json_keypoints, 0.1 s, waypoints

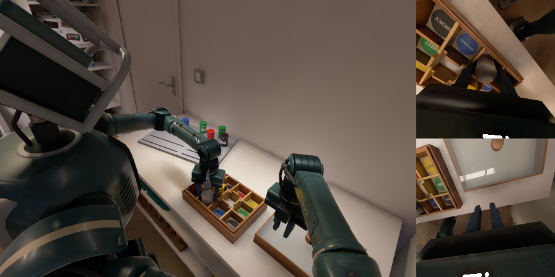R 469 -223 1012, 0 0 -100, 26 -97 0, 20. L 394 49 915, 0 1 -100, -71 70 1, 53. Base. Camera 127 -414 1500, 42 74 -53, 88 -48 2
{"right": {"points": [468.9, -223.0, 1131.8, 463.4, -203.9, 1011.8, 473.8, -242.1, 1011.7]}, "left": {"points": [394.6, 48.7, 1034.6, 368.4, 74.8, 914.8, 420.2, 23.9, 914.4]}, "base": [0.0, 0.0, 0.000]}

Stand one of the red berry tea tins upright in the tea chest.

{"right": {"points": [468.7, -222.8, 1131.7, 463.7, -203.8, 1011.7, 473.8, -242.2, 1011.8]}, "left": {"points": [397.1, 52.2, 1060.5, 370.4, 78.0, 940.7, 422.6, 27.5, 940.2]}, "base": [-0.6, 0.4, 0.000]}
